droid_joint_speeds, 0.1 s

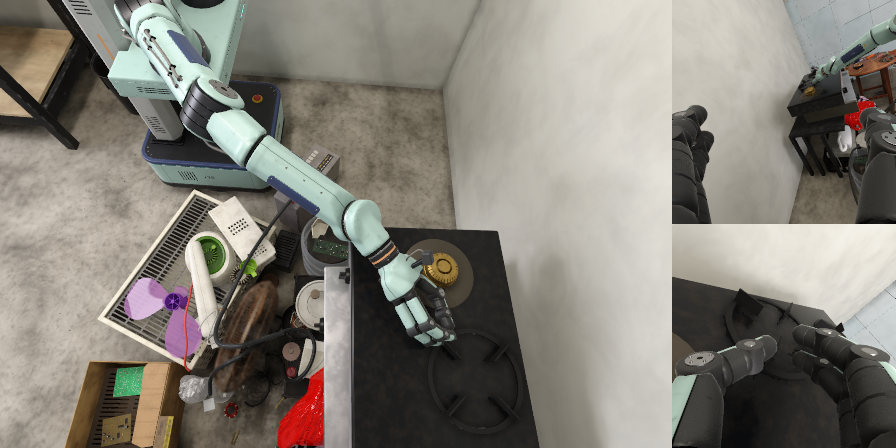R joints 54 62 35 45 40 -22 -15, 779 -911 776, 68 -68 -28, -49 -70 52, 15, tips 0 -19 176, 15 18 178, -15 20 178. L joints -16 13 -21 126 71 74 -95, 557 37 1011, 39 -92 -7, -86 -34 -38, 152, tips 0 92 177, 15 -91 178, -15 -91 178. Torso joints 287. Camera 533 -1012 1481, 2 41 -91, 100 5 5

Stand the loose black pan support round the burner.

[0.00, 0.00, 0.01, 0.01, -0.01, -0.01, 0.00, 0.92, 0.000, -0.053, 0.016, 0.000, 0.041, 0.014, 0.000, -0.003, 0.014, 0.00, 0.00, 0.00, 0.00, 0.00, 0.00, 0.00, 0.00, 0.000, 0.000, 0.000, 0.000, 0.000, 0.000, 0.000, 0.000, 0.000, 0.000]
